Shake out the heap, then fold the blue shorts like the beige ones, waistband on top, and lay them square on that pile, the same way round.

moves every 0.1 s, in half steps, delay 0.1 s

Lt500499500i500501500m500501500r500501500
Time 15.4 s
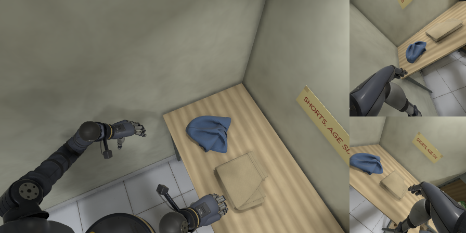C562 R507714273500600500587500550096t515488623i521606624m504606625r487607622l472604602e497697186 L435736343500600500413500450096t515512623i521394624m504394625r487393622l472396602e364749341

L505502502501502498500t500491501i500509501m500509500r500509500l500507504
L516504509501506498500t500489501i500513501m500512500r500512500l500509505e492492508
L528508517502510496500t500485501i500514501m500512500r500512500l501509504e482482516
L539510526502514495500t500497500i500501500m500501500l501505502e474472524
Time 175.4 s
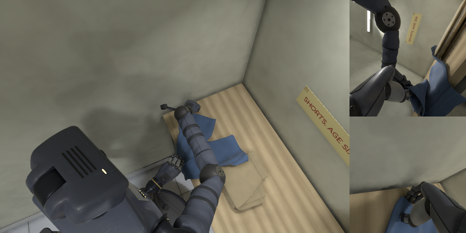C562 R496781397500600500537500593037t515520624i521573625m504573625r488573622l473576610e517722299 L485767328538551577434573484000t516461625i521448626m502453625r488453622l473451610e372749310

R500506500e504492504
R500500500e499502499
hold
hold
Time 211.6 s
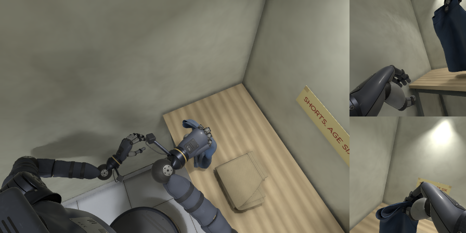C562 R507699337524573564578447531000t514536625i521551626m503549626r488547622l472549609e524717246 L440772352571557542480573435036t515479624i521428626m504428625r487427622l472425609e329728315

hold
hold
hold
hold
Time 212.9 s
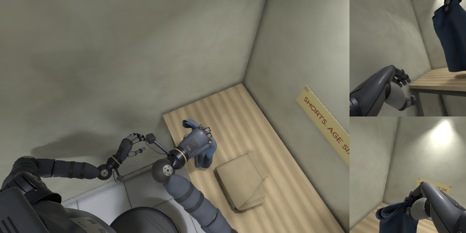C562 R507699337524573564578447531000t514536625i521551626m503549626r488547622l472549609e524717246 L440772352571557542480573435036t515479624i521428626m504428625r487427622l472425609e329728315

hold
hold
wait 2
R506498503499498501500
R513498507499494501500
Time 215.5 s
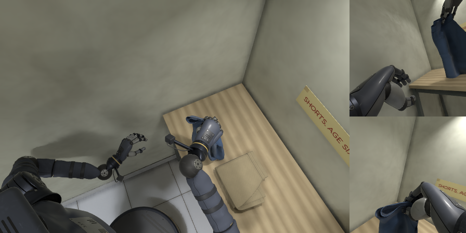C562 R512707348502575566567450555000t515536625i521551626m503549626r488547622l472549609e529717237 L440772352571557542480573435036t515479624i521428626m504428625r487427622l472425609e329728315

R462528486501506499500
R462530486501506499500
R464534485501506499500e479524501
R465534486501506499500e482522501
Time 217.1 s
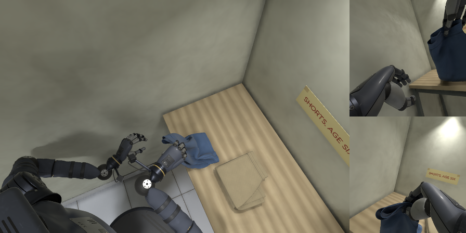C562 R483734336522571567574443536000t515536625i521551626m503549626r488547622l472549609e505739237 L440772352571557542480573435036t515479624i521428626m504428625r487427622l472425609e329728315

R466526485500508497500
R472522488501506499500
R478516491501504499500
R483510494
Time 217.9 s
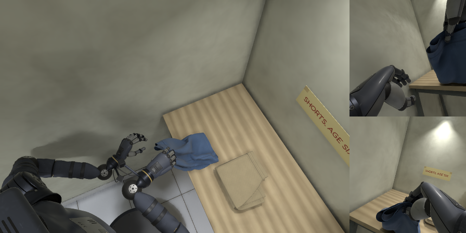C562 R474741332528570565575441531000t515536625i521551626m503549626r488547622l472549609e496743237 L440772352571557542480573435036t515479624i521428626m504428625r487427622l472425609e329729315

hold
R507490502
R515480505499498501500
R527468508e527484508
R538460511499496501500
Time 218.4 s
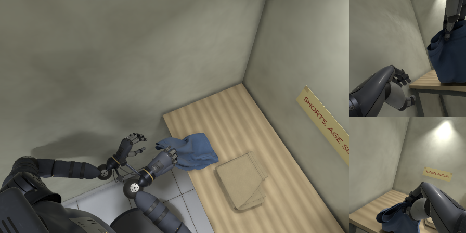C562 R476738333527571565575442532000t515536625i521551626m503549626r488547622l472549609e497743238 L440772352571557542480573435036t515479624i521428626m504428625r487427622l472425609e329729315

R546450514500496503500
R551446515498494504500
R555442517500494503500
R556442518500494503500e544468508
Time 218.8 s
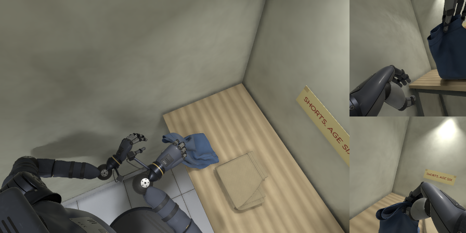C562 R486728336523572566575444535000t515536625i521551626m503549626r488547622l472549609e505738239 L440772352571557542480573435036t515479624i521428626m504428625r487427622l472425609e329728315

R556442518500494503500e545464510
R556438518497492503500
R558440517497492503500
R558440517500492503500
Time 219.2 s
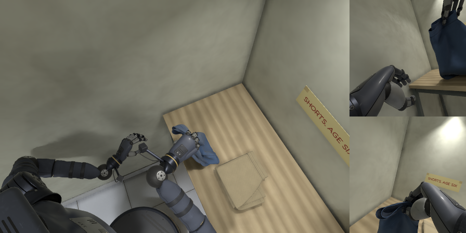C562 R498715340518573566574446540000t515536625i521551626m503549626r488547622l472549609e514731241 L440772352571557542480573435036t515479624i521428626m504428625r487427622l472425609e329728315

R560446517500494503500
R562450518500492503500e540460501
R563460520499492501500e538462494
R566468520499492501500e533466491
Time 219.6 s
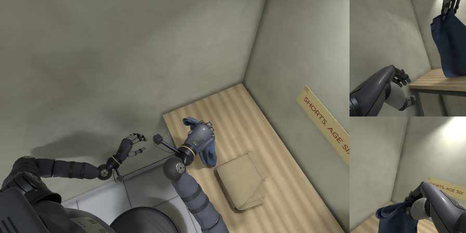C562 R510704345513574566573448544000t515536625i521551626m503549626r488547622l472549609e522724242 L440772352571557542480573435036t515479624i521428626m504428625r487427622l472425609e329729315

R569476520500492503500e530470488
R572480520500492503500
R574484523499492501500
R577486523500492500500
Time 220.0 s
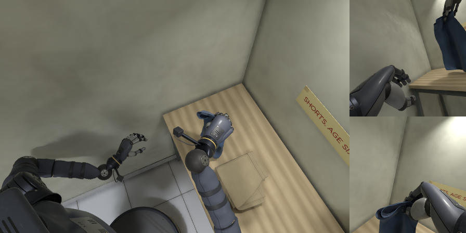C562 R525699349508575566571449549000t515536625i521551626m503549626r488547622l472549609e528717239 L440772352571557542480573435036t515479624i521428626m504428625r487427622l472425609e329729315

R579490524500492500500
R579494524501492501500
R576496524501494501500
R576500524500496500500e516470502
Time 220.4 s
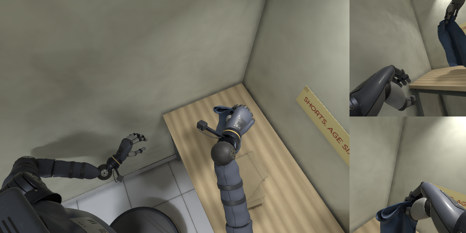C562 R542698355503575566568450553000t515536625i521551626m503549626r488547622l472549609e533711238 L440772352571557542480573435036t515479624i521428626m504428625r487427622l472425609e329729315

R574500526500496500500
R574502526
R566506523500498500500
R556506521
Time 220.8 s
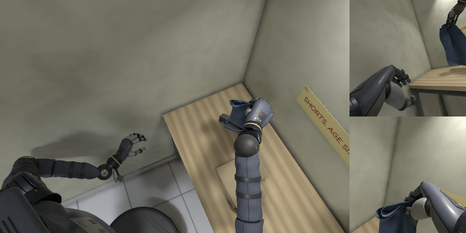C562 R558698360501575566567450555000t515536625i521551626m503549626r488547622l472549609e535705240 L440772352571557542480573435036t515479624i521428626m504428625r487427622l472425609e329728315

R541504517501498499500
R528504512
R515502505
hold
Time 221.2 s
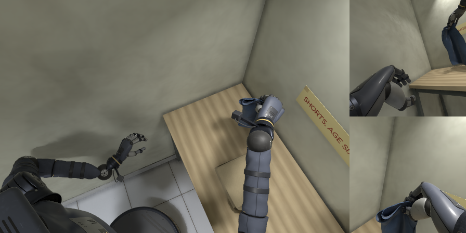C562 R566699364501575566566450556000t515536625i521551626m503549626r488547622l472549609e535702243 L440772352571557542480573435036t515479624i521428626m504428625r487427622l472425609e329728315

hold
hold
hold
hold
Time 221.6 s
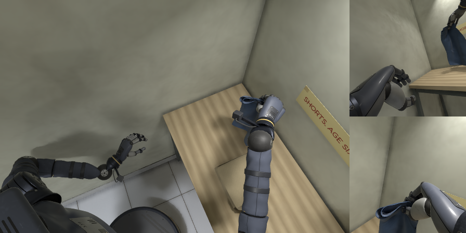C562 R566699364501575567566450555000t515536625i521551626m503549626r488547622l472549609e535702243 L440772352571557542480573435036t515479624i521428626m504428625r487427622l472425609e329728315

hold
hold
hold
hold
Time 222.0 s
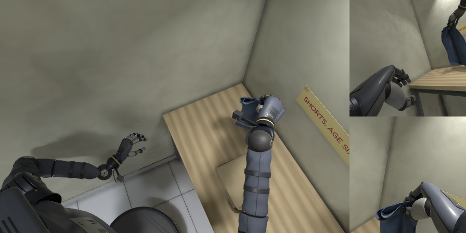C562 R566699364501575567566450555000t515536625i521551626m503549626r488547622l472549609e535702243 L440772352571557542480573435036t515479624i521428626m504428625r487427622l472425609e329728315

hold
hold
hold
hold
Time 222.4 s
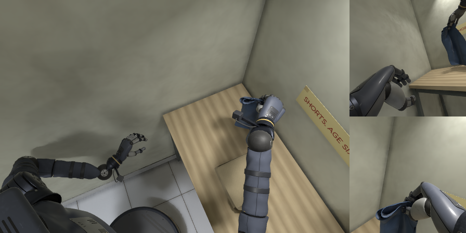C562 R566699364501575567566450555000t515536625i521551626m503549626r488547622l472549609e535702243 L440772352571557542480573435036t515479624i521428626m504428625r487427622l472425609e329728315

hold
hold
hold
hold
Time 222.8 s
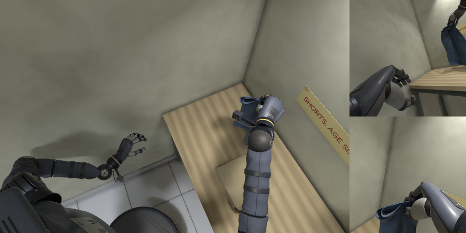C562 R566699364501575566566450555000t515536625i521551626m503549626r488547622l472549609e535702243 L440772352571557542480573435036t515479624i521428626m504428625r487427622l472425609e329728315

hold
hold
hold
hold
